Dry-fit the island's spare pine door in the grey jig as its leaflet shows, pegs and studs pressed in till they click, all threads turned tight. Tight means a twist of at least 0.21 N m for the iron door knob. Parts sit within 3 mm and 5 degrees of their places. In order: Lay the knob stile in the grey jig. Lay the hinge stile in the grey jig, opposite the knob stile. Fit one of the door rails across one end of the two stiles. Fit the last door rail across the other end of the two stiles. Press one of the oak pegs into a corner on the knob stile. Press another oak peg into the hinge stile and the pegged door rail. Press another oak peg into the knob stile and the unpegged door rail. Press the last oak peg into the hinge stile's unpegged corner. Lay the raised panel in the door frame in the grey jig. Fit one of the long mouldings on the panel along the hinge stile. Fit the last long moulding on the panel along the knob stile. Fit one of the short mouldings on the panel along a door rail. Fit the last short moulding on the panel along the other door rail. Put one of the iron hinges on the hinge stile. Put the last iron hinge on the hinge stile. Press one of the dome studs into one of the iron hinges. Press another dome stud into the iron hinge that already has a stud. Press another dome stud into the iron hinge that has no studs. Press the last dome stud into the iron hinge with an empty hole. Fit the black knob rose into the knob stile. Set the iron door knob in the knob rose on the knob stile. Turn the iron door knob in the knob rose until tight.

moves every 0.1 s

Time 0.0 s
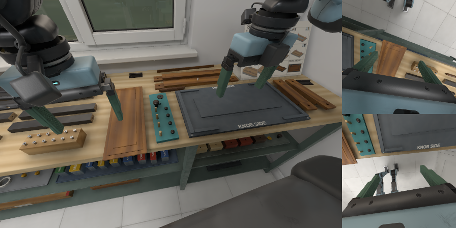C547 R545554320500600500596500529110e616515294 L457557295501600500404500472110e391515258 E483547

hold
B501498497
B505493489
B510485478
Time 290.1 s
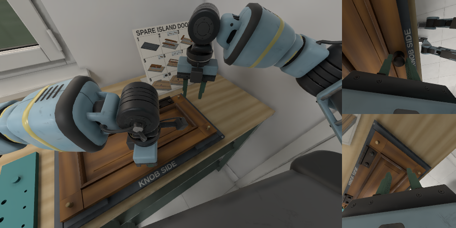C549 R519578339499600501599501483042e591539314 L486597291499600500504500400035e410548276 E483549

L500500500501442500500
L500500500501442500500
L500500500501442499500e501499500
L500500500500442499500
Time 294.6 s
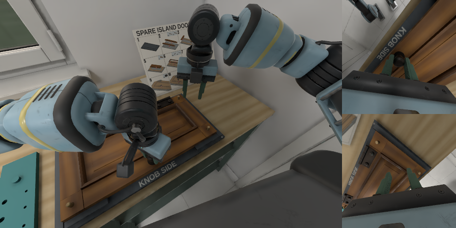C549 R519579339499600501599501483042e591540315 L486598291501600500409501542028e409547276 E483549

hold
hold
hold
L500500500500507499500
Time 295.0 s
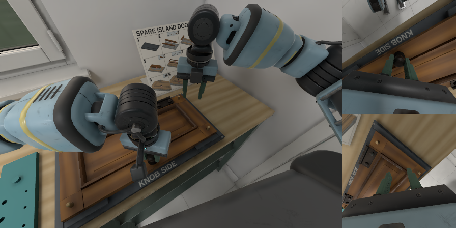C549 R519579339499600501599501483042e591540314 L486598291501600500403501523027e410547276 E483549

L500500500500514499500
L500500500500518500500
L500500500500519500500
L500500500500519500500
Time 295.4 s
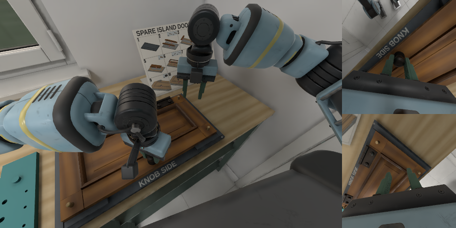C549 R519579339499600501599501483042e591540315 L486598291502600500410501545027e409547276 E483549

L500500500500517500500
L500500500500511500500
hold
hold
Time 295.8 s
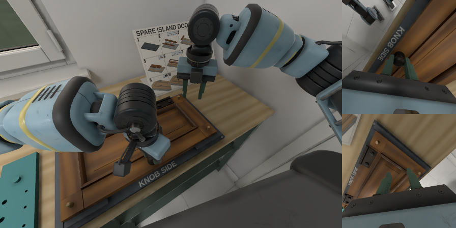C549 R519579339499600501599501483042e591540315 L486598291502600500418501558027e409547276 E483549

L500500500500501500512
hold
hold
hold
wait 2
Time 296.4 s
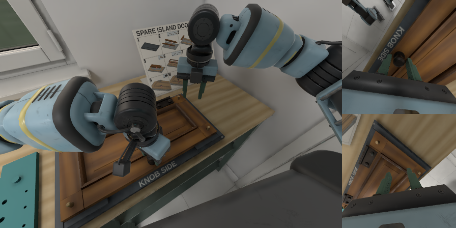C549 R519579339499600501599501483042e591540315 L486598291502600500419501559039e409547276 E483549

R506494489500498500518 L500487500
R513488478500495500500 L498474499500500500520
R518483469500493500500 L488465494500499500500
R520484466500493500500e526484488 L476464489500497500500
